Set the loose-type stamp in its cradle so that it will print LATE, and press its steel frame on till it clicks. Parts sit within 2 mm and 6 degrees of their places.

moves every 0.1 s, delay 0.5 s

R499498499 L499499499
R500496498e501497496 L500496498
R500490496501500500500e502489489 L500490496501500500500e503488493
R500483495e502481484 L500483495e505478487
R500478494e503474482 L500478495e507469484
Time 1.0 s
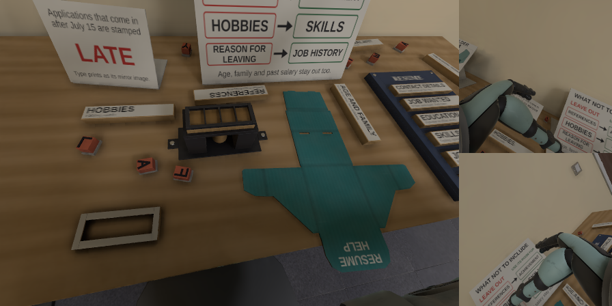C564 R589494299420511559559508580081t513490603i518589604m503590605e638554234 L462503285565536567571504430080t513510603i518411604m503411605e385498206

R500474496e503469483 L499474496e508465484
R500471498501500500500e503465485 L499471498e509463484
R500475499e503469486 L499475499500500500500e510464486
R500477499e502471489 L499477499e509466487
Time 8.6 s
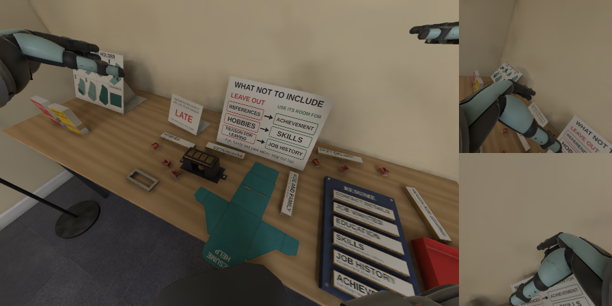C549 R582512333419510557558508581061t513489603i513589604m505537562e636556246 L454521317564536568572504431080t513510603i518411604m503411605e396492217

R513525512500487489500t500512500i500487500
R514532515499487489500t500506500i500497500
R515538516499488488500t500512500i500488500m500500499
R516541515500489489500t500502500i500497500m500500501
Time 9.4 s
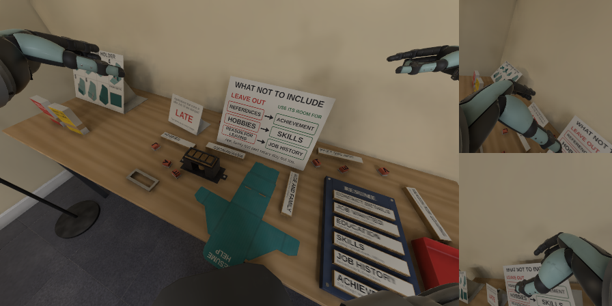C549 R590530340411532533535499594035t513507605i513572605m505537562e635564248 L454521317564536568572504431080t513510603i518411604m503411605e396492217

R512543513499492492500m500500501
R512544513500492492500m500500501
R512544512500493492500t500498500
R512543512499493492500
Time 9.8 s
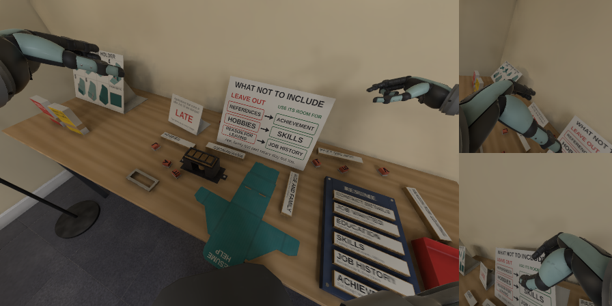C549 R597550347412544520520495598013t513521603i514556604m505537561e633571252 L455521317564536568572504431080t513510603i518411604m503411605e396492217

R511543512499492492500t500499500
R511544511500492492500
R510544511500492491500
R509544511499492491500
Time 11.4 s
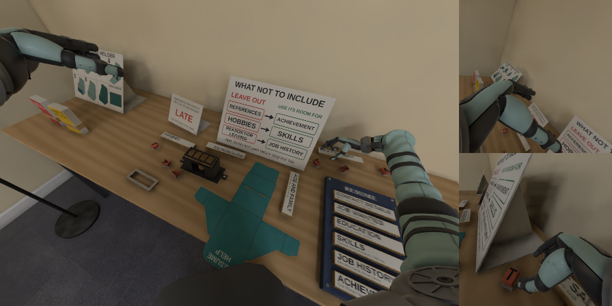C549 R610621362438577482472500596030t513510605i513569605m505537562e615584283 L455520316564536568572504431080t513510603i518411604m503411605e396492216

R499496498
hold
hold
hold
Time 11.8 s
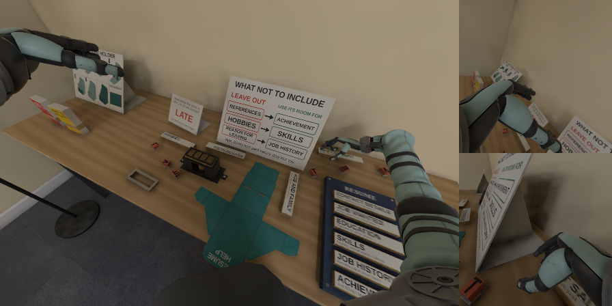C549 R610621362438577482472500596030t513510605i513569605m505537562e615584283 L455520316564536568572504431080t513510603i518411604m503411605e396492216

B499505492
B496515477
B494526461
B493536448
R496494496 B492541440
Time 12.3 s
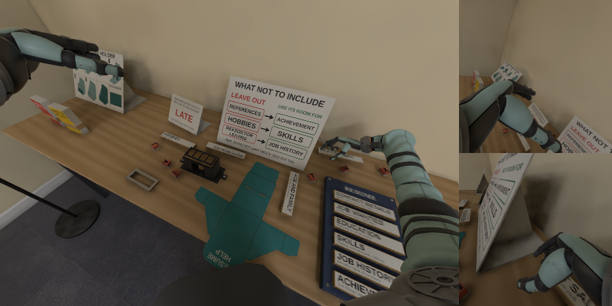C549 R610620362438577482472500596030t513510605i513569605m505537562e615584282 L455520316564536568572504431080t513510603i518411604m503411605e396492216

B491541439
B492537445
B494530456
B496519473
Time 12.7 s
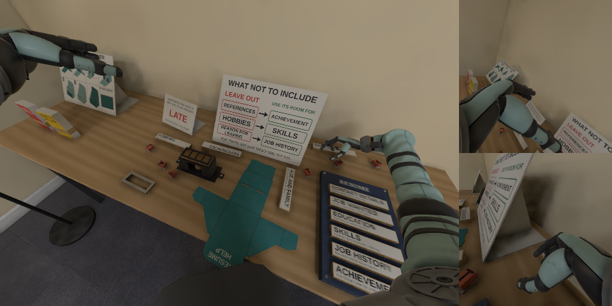C549 R609621362438577482472500596030t513510605i513569605m505537562e613585277 L454520316564537568572504431080t513510603i518411604m503411605e391493216

B498507489
hold
hold
hold
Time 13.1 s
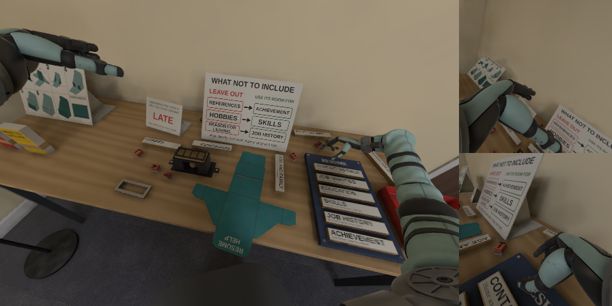C549 R611619363439577482473500596030t513510605i513569605m505537562e616584281 L455520317564536568572504431080t513510603i518411604m503411605e396492218

hold
hold
hold
hold
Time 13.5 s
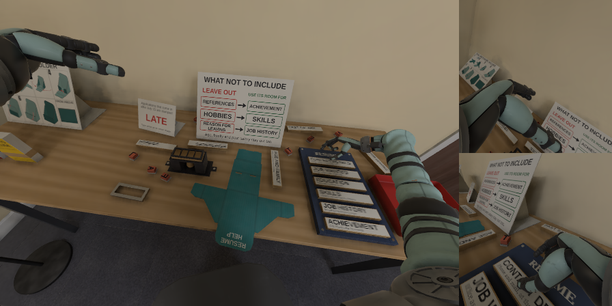C549 R610620362438577482473500596030t513510605i513569605m505537562e615584282 L455520316564536568572504431080t513510603i518411604m503411605e396492216

hold
hold
R501488499500505500500
R503478500500511500500
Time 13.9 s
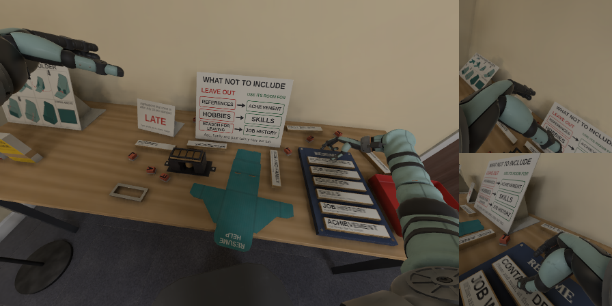C549 R610620362438577482472500596030t513510605i513569605m505537562e615584282 L454520316564536568572504431080t513510603i518411604m503411605e396492216

R503479502501514501500
R502484504501516502500
R502489508500517502500
R502493511500517502500
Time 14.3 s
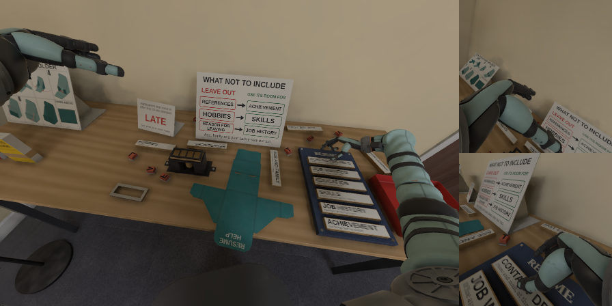C549 R610620362438577483473500596030t513510605i513569605m505537562e616584280 L455520316564536568572504431080t513510603i518411604m503411605e396492216

R502496513500517501500
R502497514501517501500
R503497514501517501500
R503498515501517501500
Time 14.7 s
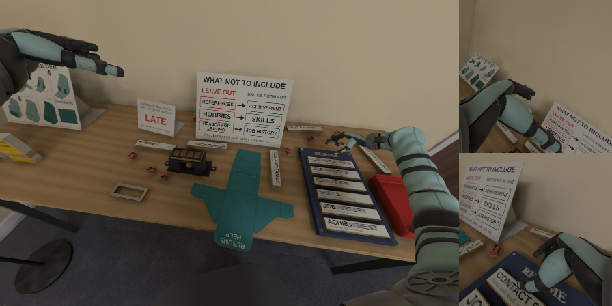C549 R612612365435576497496500600030t513510605i513569605m505537562e620585273 L455520316564536568572504431080t513510603i518411604m503411605e396492216

R503499516501517501500
R502500516501517501500
R502501515501517501500
R502501514501518501500
